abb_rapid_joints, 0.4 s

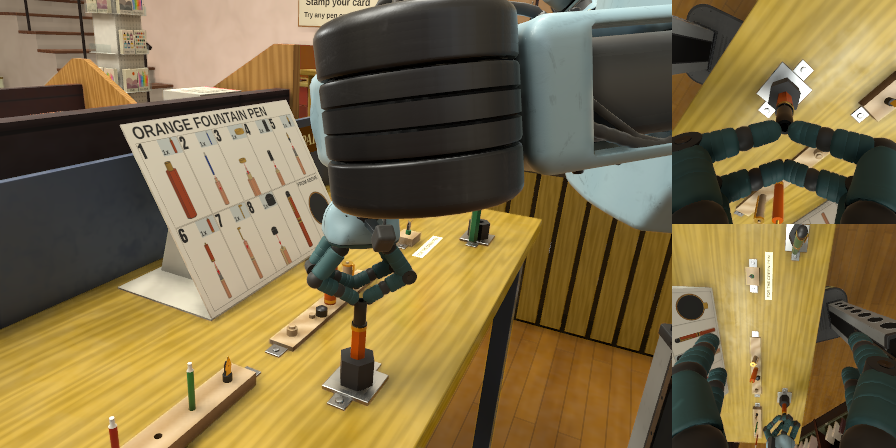R joints 45 109 -7 141 -51 102 62, 250 -299 330, 0 0 -100, -97 26 0, 112, tips 19 -66 131, 19 66 131, -19 66 131, -19 -66 131. L joints 84 36 -98 120 -99 83 107, 364 76 100, 0 0 -100, 92 38 0, 4, tips 19 10 107, 19 -10 108, -19 -5 106, -19 5 106. Torso joints 783. Base. Camera 305 626 397, 15 -93 -34, -98 -17 4
T_ROB_R: MoveAbsJ [44.7,109.0,-7.5,141.4,-50.8,101.5,61.6], vmax, fine, tool0;
T_ROB_R: g_MoveTo 111.7;
T_ROB_R: Set_thumb [18.6,-65.9,131.1];
T_ROB_R: Set_index [18.6,65.7,131.2];
T_ROB_R: Set_middle [-18.6,65.7,131.2];
T_ROB_R: Set_ring [-18.6,-65.7,131.2];
T_ROB_L: MoveAbsJ [84.3,35.8,-97.8,119.5,-99.4,82.8,107.1], vmax, fine, tool0;
T_ROB_L: g_MoveTo 4.2;
T_ROB_L: Set_thumb [18.6,10.5,107.3];
T_ROB_L: Set_index [18.6,-10.0,107.6];
T_ROB_L: Set_middle [-18.6,-4.7,106.4];
T_ROB_L: Set_ring [-18.6,4.5,106.4];
Set_torso [783.3];
Set_base [0.0,0.0,0.0];

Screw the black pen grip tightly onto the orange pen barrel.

T_ROB_R: MoveAbsJ [44.5,109.0,-7.3,141.4,-50.8,101.5,61.7], vmax, fine, tool0;
T_ROB_R: Set_thumb [18.6,-65.8,131.2];
T_ROB_L: MoveAbsJ [86.9,36.7,-101.1,123.5,-99.1,80.7,48.2], vmax, fine, tool0;
T_ROB_L: g_MoveTo 0.0;
T_ROB_L: Set_thumb [18.6,-3.3,96.1];
T_ROB_L: Set_index [18.6,10.2,89.4];
T_ROB_L: Set_middle [-18.6,13.1,89.0];
T_ROB_L: Set_ring [-18.6,-12.2,89.7];
Set_base [-0.1,0.1,0.0];
